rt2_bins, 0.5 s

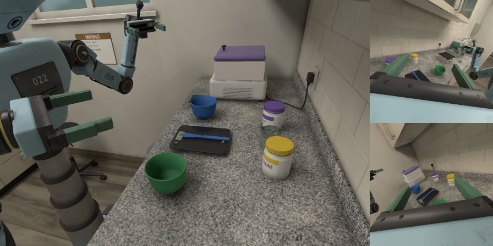R 409 -152 338, 61 79 -7, 78 -61 -14, 110. L 279 406 402, 71 -70 -7, -70 -71 0, 110. Camera 688 -447 506, -28 82 -50, 96 28 -8

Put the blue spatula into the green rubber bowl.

0 128 128 112 128 128 128 0 128 128 112 128 128 128 0
